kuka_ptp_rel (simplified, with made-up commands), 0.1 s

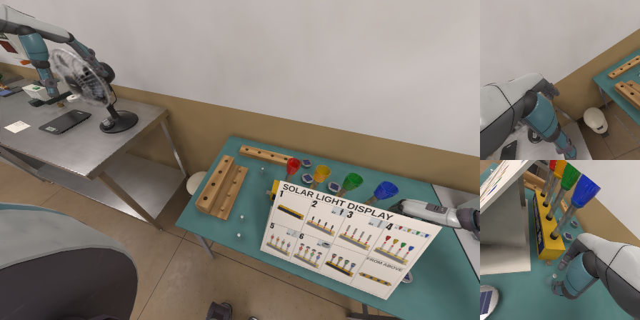R joints 86 81 -96 101 114 -38 -55, 572 -449 74, 0 0 -100, 55 83 0, 18, tips 21 30 153, 23 82 155, 9 54 93. L joints 10 68 55 115 79 -104 7, 441 627 498, 0 0 -100, -100 -1 0, 119, tips 21 14 152, 30 -130 154, 6 -130 154. Torso joints 520. Base. Camera 159 27 690, 62 23 -75, 35 -94 0

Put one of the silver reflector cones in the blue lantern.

R: GRIP(8.7)
R: SET_thumb({thumb_x 0.8, thumb_y 6.1, thumb_z -2.0})
R: SET_index({index_x 1.0, index_y -4.7, index_z -2.0})
R: SET_middle({middle_x 0.6, middle_y 0.1, middle_z -2.7})
